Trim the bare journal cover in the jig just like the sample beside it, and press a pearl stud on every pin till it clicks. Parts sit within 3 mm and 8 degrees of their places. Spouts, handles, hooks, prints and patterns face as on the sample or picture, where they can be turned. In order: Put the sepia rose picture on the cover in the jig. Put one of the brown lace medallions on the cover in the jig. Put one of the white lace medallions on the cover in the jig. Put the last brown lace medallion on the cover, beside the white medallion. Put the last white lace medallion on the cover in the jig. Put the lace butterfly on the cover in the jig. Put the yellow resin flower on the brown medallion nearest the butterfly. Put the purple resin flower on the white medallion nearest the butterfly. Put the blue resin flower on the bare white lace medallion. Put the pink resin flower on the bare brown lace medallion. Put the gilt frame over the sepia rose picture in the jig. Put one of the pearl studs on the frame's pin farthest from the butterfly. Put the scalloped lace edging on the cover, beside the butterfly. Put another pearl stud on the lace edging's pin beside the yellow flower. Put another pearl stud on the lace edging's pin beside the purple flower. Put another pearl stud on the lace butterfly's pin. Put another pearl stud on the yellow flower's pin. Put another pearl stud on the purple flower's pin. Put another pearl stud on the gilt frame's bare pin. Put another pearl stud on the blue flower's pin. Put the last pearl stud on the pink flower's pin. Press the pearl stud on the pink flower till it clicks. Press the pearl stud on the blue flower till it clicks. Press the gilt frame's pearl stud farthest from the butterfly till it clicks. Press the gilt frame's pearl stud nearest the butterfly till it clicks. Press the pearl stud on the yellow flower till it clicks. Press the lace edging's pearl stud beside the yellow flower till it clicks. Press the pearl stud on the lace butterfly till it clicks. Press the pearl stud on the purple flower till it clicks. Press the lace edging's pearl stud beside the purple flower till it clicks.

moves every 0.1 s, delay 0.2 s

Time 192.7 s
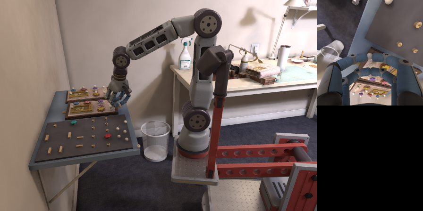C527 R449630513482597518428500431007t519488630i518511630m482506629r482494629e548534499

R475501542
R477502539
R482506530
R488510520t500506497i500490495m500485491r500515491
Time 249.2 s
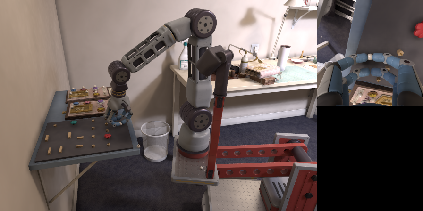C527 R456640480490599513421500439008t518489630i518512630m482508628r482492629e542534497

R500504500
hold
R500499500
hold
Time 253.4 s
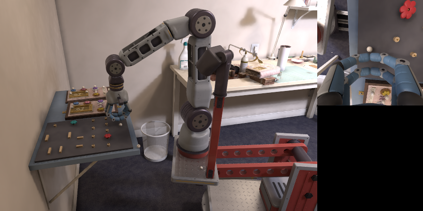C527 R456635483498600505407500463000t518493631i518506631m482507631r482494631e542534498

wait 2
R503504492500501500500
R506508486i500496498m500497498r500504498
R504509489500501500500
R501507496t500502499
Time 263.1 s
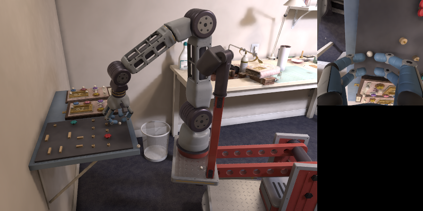C527 R455639484488597523412500452018t519483630i518517631m482517630r482483631e542534497

hold
hold
hold
hold
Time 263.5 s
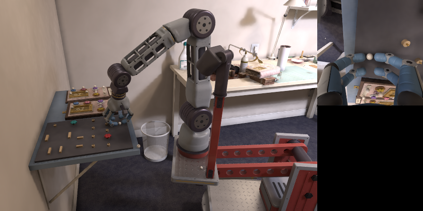C527 R455640484488597523412500452018t519483630i518517631m482517630r482483631e541534497

R500500501t500503500i500497500m500497500r500504500
R500501501t500505500i500495500m500496500r500505500
Ri500495500m500496500r500505500
Rt500504500i500496500m500496500r500504500
Rt500499500i500498499m500499500r500502499
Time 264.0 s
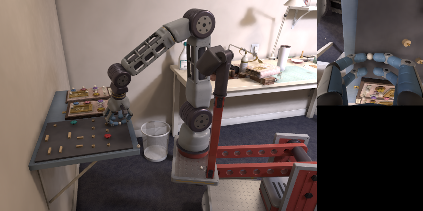C527 R455641485488597523412500452011t519487630i518514631m482514630r482487631e541534497

Rt500501498i500496497m500498498r500503497
Rr500502498
Rt500503499i500495498m500497499r500503499
Ri500496499
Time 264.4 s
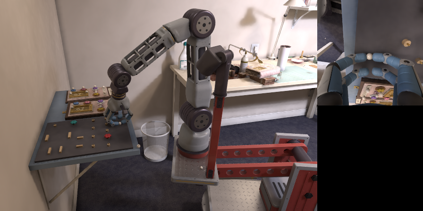C527 R455641485488597523412500452010t519487630i518512630m482511629r482490629e541534497

hold
hold
hold
R500496500
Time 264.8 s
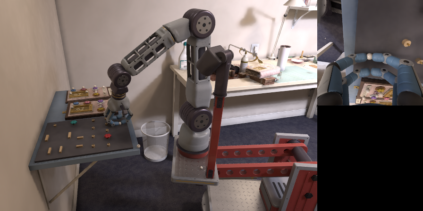C527 R455641485488597523412500452009t519487630i518512630m482509629r482492629e541534497

R500490500
R500481500t500504499i500495499m500499500r500501500
R498475502
R492475512500498501500
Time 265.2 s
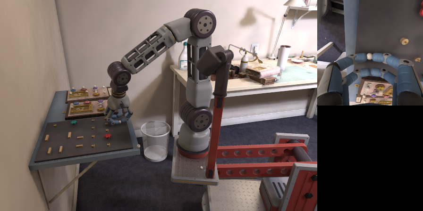C527 R455638485488597523412500452009t519487630i518512630m482509629r482493629e542534497

R484479524500496500500
R478488535500495500500
R474496541500494500500
R473500544501494501500
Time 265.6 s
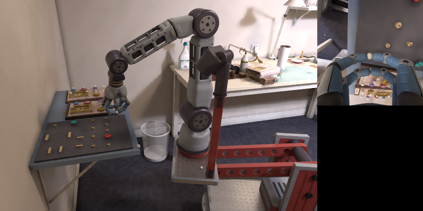C527 R451628491487597522414500449008t519488631i518512632m482508629r482493629e545534498

R472500544501494501500
R473500543501494500500
R472500543500495500500
R473500544501495501500
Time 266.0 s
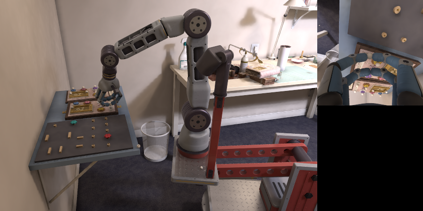C527 R439628510485597521419500442008t519488631i518512632m482508629r482493629e539534498

R473500544501494501500
R474501541501494501500
R476502538501495500500i500494497
R482506529500496500500
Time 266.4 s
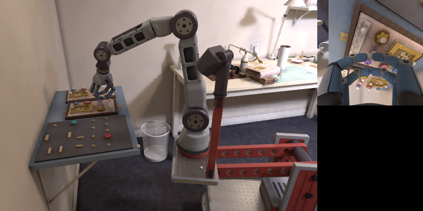C527 R428628529483597519424500435008t519488631i518512632m482508629r482493629e528536501

R488511519500497501500
R494510509
R498507503
R500504500
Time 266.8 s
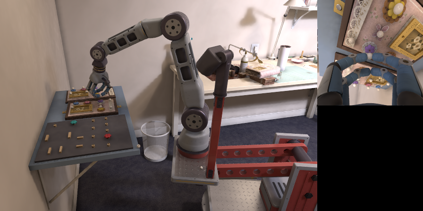C527 R421631540482597518428499431008t519488631i518512631m482508629r482493629e519538505

hold
hold
hold
hold
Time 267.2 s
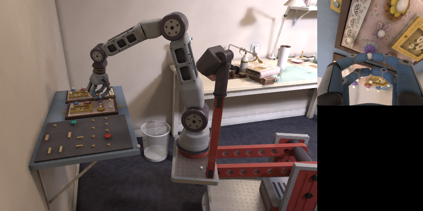C527 R421632540482597518428499431008t519488631i518512631m482508629r482493629e518538506

R500501500
R499502500
R499504500
R500504500
R500505500
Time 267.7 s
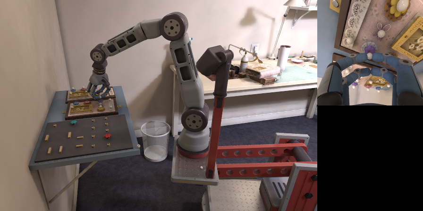C527 R421633540482597519428499431008t519488631i518512631m482508629r482493629e518538506

R500505500
R500505500
R500504500
R500504500
